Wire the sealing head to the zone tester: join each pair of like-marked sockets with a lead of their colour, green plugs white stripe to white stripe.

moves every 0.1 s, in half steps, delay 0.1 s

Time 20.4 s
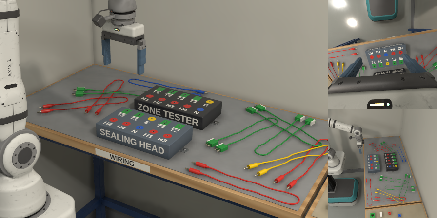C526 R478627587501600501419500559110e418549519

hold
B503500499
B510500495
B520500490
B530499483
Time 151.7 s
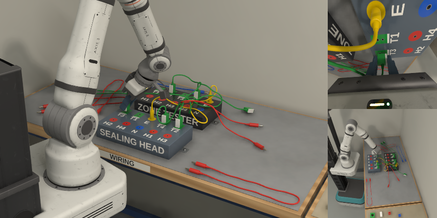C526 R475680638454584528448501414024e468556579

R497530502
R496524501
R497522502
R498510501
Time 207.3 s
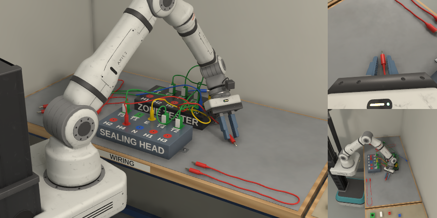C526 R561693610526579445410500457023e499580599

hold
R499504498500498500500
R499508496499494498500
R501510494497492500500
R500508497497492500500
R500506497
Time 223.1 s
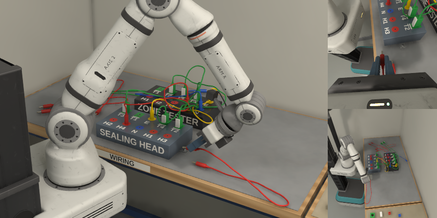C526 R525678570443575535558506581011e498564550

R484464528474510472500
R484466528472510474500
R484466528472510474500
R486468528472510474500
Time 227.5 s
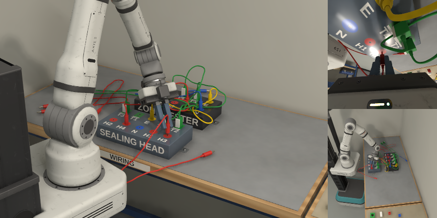C526 R509678597527583452587500549011e464555579

hold
R500514500
R502528499
R502532496
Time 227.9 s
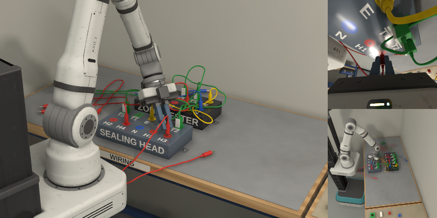C526 R509679597528583452587499549011e464555579

R502528496
R504522495
R502520496
R502508496
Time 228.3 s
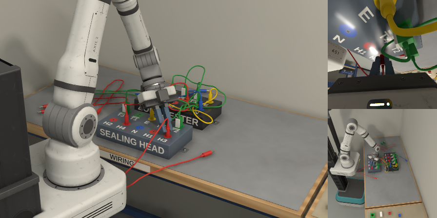C526 R509681597528582451587499549011e466556582

R502498499
R500496500
hold
hold
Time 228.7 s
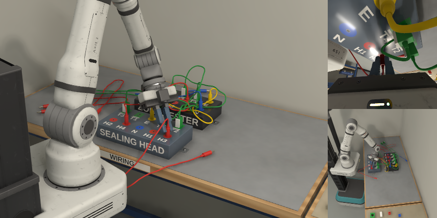C526 R509681597527583452587500549011e465556581

R500500500
R500504500500500500515
R500506500
hold
hold
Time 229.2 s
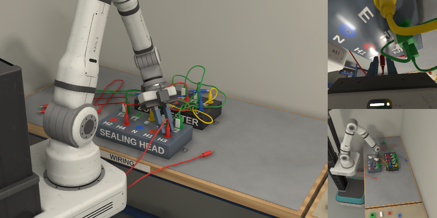C526 R510682597527583452587500549025e466556581

hold
hold
hold
R495484506
R493464513
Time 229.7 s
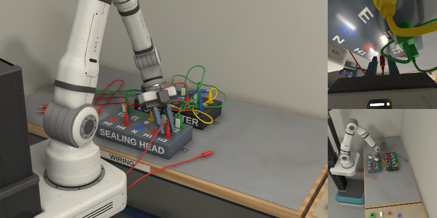C526 R509682597527583452587500549026e466556581

R487440520
R487426523
R489412521
R492406519
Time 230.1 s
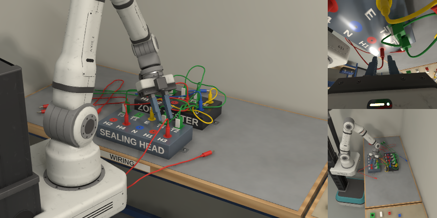C526 R507671600527583452587499549026e460553575

R489408521
R487416523498500501500
R487438520
R491462515
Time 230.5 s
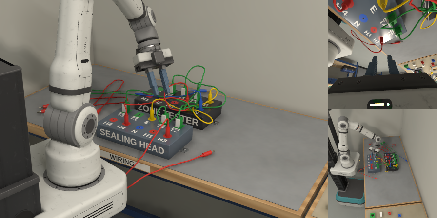C526 R505652605527583452587500549026e454550565

R496482508
hold
hold
hold
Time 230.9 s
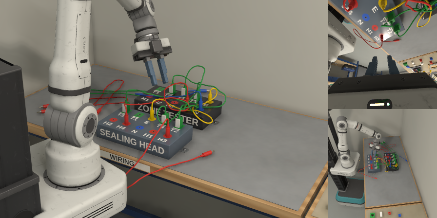C526 R504646607527583452587500549026e453550564

B499500500
B492500500
R500500500 B481500500
B469500501
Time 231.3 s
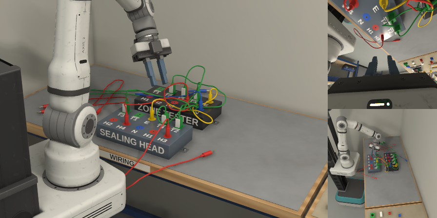C526 R503647605527583451587500549026e452550563

B460500501
B458500501
B461500501
B470500501
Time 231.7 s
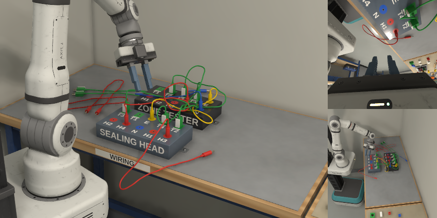C526 R491646594527583452587500549026e441550553

B483500501
hold
hold
hold
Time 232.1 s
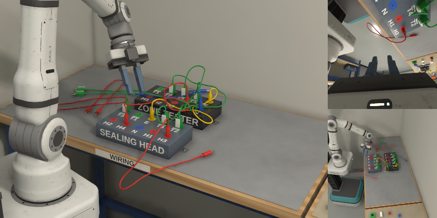C526 R487646590527583452587500549026e435550547

hold
hold
R501500502500500500503 B500500500
R504498499
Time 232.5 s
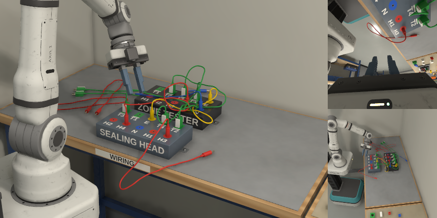C526 R487646589527583451587500549026e435550547

R508496497
R512498499507504500500
R513502500514508499500
R513504500519510498500
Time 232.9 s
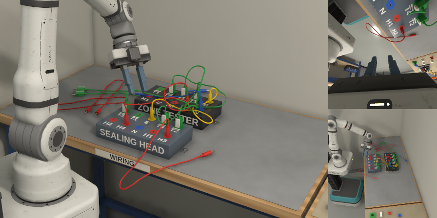C526 R488646589526585454588498547029e435550546

R516504501520512497500
R524508502524514499500
R531510501530518500500
R536512500533518497500
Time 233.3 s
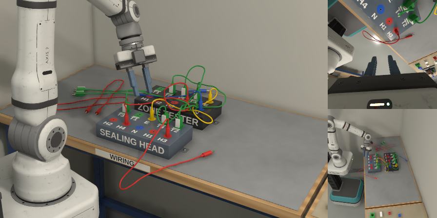C526 R493647589524591466592490538029e434550542

R536512500535518496500
R534512502533518497500
R537510502533520497500
R537512502533520497500
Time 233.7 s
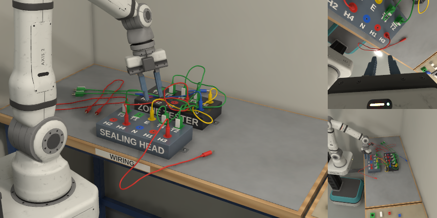C526 R500650590522596486596481521029e433549538

R536510500533518497500
R536510500533518497500
R537508502533518497500
R537510502533520497500
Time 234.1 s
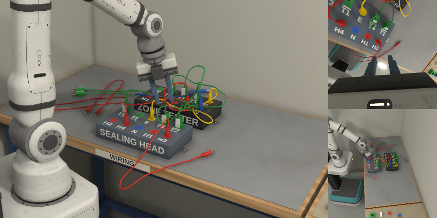C526 R508652590523597506597476502029e432549536

R537508502533520497500
R537508502533518497500
R538508501533518497500
R538508501533520497500
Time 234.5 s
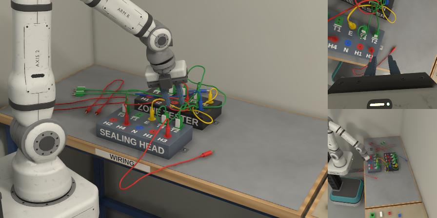C526 R516654590527593526596476483029e433549535

R538506501533520497500
R538506501535518496500
R538506501535518496500
R538506501533520497500
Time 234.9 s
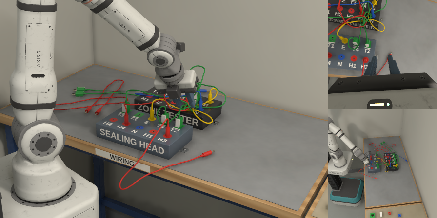C526 R524656590534583543592481465029e436549536

R540504499533520497500
R540510499533520497500
R540516499535520496500
R538526501533518497500
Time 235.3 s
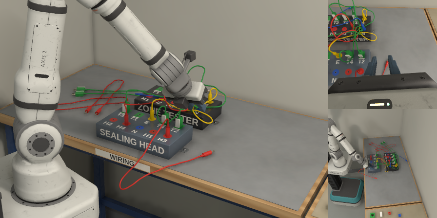C526 R532658590543571556585490449029e443550537

R539538498530518497500
R530556497525514496500
R522574496518510497500
R510586497
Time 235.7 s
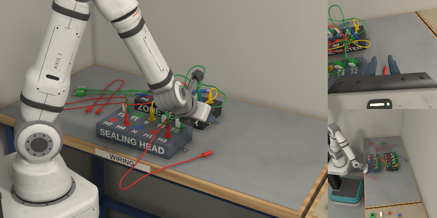C526 R539668589550558564579499439029e459554540

R504588499502504499500
R500570500
R497548500
R497522500
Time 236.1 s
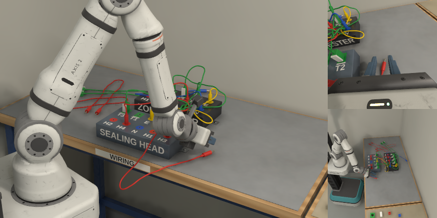C526 R540684589552556564577500437029e478563544

hold
hold
hold
R501512502500498500500
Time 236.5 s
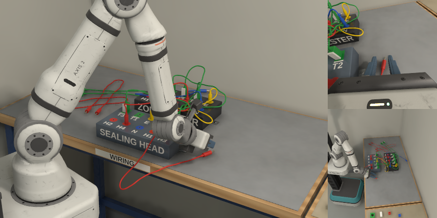C526 R540686589552556564577500437029e481565545

R501526502500496500500
R503532500
R503530500
R501524502
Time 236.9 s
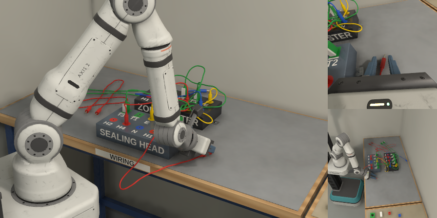C526 R540691589551556565579500438029e485568546

R500520503
R500514500
R499510498
hold
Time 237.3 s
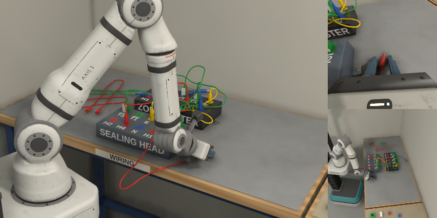C526 R540694589551556565579500438029e490571547

hold
hold
R500504500498500501471
hold
hold
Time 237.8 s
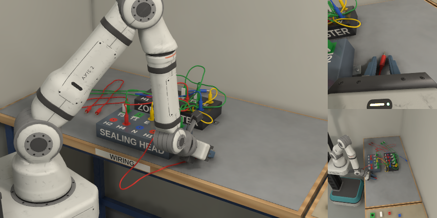C526 R540694589552556565579500438028e490572547

hold
hold
hold
hold
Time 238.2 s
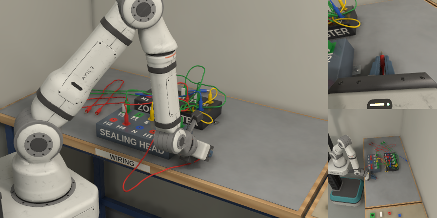C526 R540694589552556565579500438011e490571547

hold
hold
hold
hold
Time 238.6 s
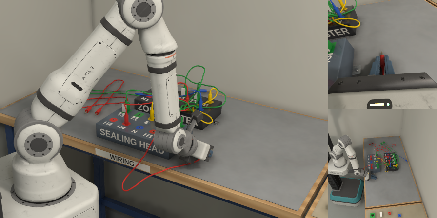C526 R540694589552556565578500438011e490571547

hold
hold
R498490501
R498470501
R500434500
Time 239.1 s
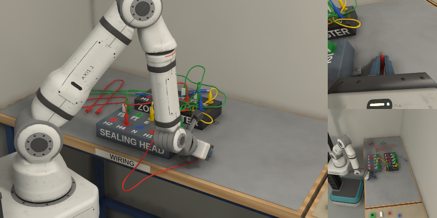C526 R540693589551556565579500438011e489571547

R500408500
R498396501
R496398505500498500500
R495412514492490496500
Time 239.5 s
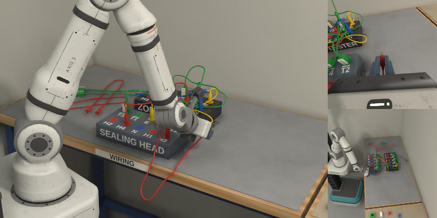C526 R540674590551556565579500438011e473560543

R491430525484482492500
R486446534479478489500
R482458539476474488500
R479470541473472488500
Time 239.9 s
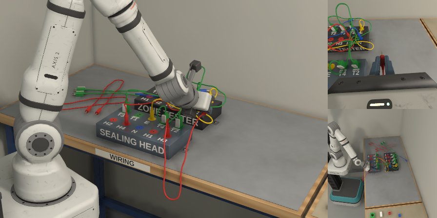C526 R538660595547561564585488449011e456553540

R481478540475472487500
R481486540475474487500
R479494539475474487500
R479496539473474488500
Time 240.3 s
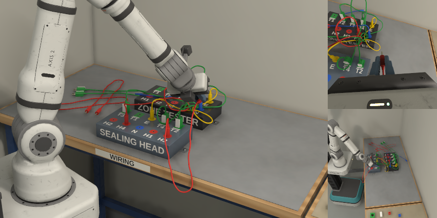C526 R533656604541569560591472471011e449551541

R481498537473472488500
R482498539475472487500
R481498537475472487500
R481496537473474488500
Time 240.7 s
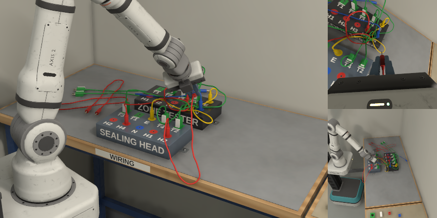C526 R530656612536576553591460496011e448551544

R481496537473474488500
R482498539473474488500
R481498537473472488500
R482498536475472487500
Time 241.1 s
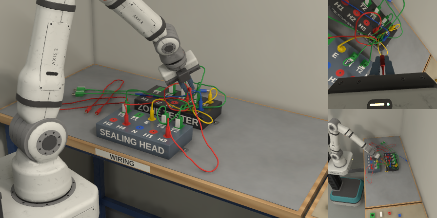C526 R526655620534583544586454521011e447552547

R482496536475472487500
R484496538473474485500
R482496536472474486500
R482496536473474488500
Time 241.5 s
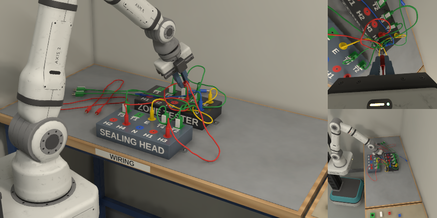C526 R522654628535587534575452546011e448553552

R484496538475472487500
R484496538475472487500
R484496538475474487500
R484496538473474488500
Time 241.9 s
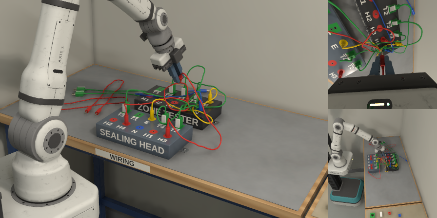C526 R519653636537590524559457568011e448554558

R484498538473474488500
R485496537475472487500
R485496537475472487500
R484498538475474487500
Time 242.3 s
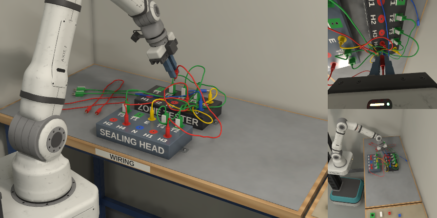C526 R515653644542590515540467585011e448556565

R484500538473474488500
R484498538473474488500
R487498538475474487500
R485502539475474487500
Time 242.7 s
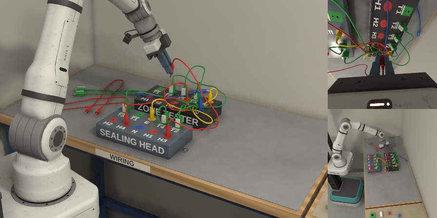C526 R512652652548588506521483596011e448560573

R485508537475474487500
R488528530480478490500
R491552522487484493500
R496576511492492496500
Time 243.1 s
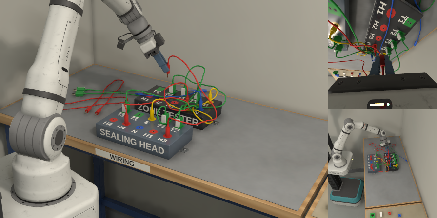C526 R510656659554584500503498600011e448564582

R498586504
R500574500
R499550498
R499522498
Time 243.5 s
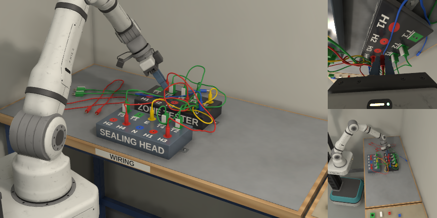C526 R509672660555583499501500600011e450570590

hold
hold
R512502493
R525504486
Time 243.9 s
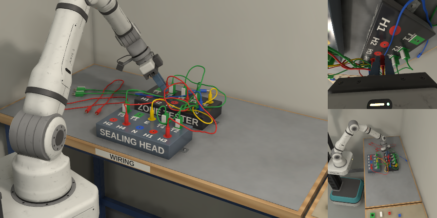C526 R509674660555583499501500600011e450571591

R529506482
R525506483
R519504488
R514500492
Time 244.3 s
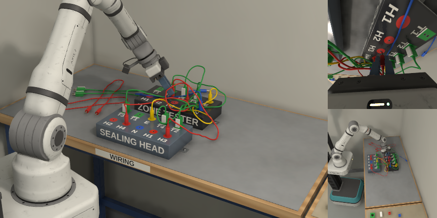C526 R515675657555583499501500600011e453571590

hold
hold
R500500500
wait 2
R500504500
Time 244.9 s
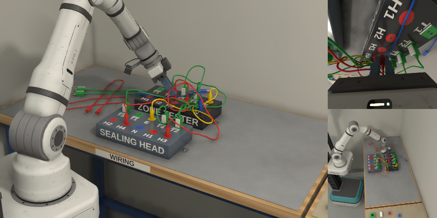C526 R516675656555583499501500600011e453571589

R500508500
R500510500
R499510498
R499510498
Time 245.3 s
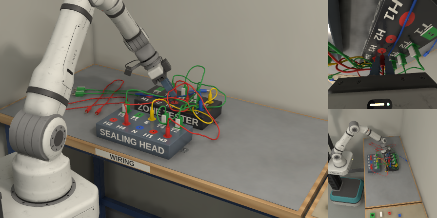C526 R516677656555583499501500600011e454571590

R500508500
hold
hold
R499516498
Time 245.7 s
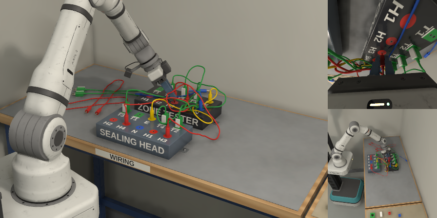C526 R516678656556583499501500600011e454572591

R499528498
R502530499
R504528499
R504524499
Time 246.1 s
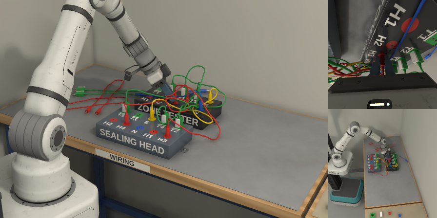C526 R516681656556583500501500600011e454573592

R504520499
R502510499
R500498500
R500496500
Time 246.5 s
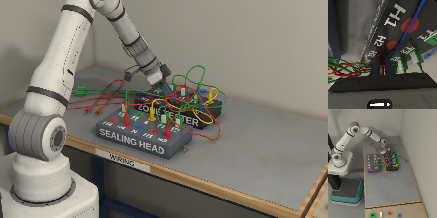C526 R516681656556583500501500600011e454573592

hold
hold
R499502498
R499506498500500500515
hold
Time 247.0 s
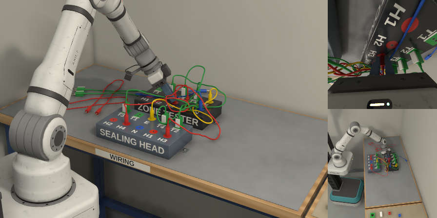C526 R516681656555583499501500600011e455573592

R500506500
hold
hold
hold
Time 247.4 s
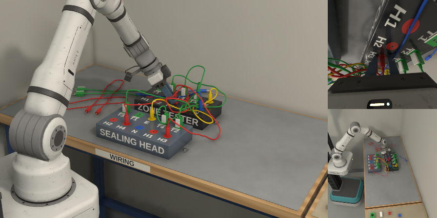C526 R516682656555583499501500600026e455573592

R492482499
R482462499
R474436500
R473420501
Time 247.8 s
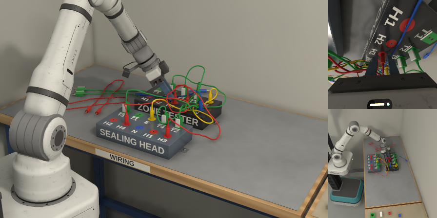C526 R514677656555583499501500600026e453571591

R475414504500500503500
R476420508499500508507
R468446517499500518500
R457474526499498528500
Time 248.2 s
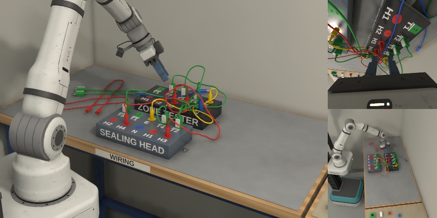C526 R508660657552585499501500600032e448565583

R446498532497498535500
R440512534496498538500
R438524535498498540500
R438528535498498540500
